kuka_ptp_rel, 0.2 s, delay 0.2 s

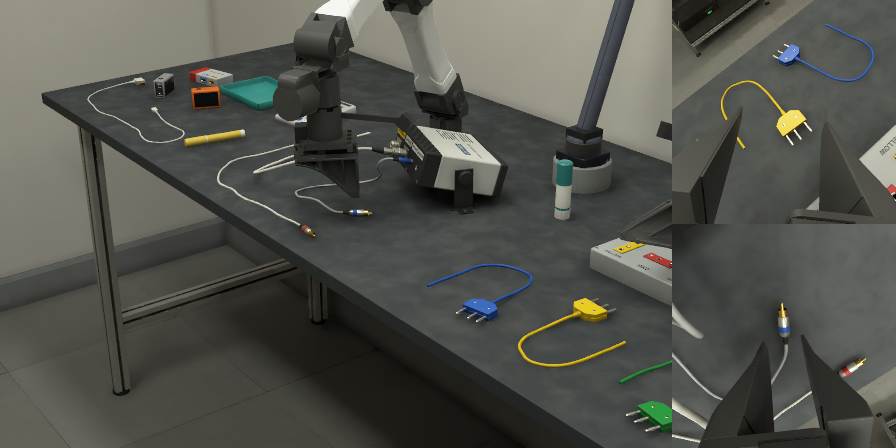R joints 21 29 85 66 88 56, 394 -129 851, 0 4 -100, 58 81 3, 32. L joints -58 -13 144 46 32 66, 292 361 916, 74 -42 -53, -65 -64 -40, 75. Camera 1372 1274 1544, -51 -76 -40, -82 57 -3

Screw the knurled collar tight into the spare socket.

R: PTP_REL {A1 -0.04, A2 0.18, A3 0.26, A4 -0.47, A5 -0.01, A6 0.32}
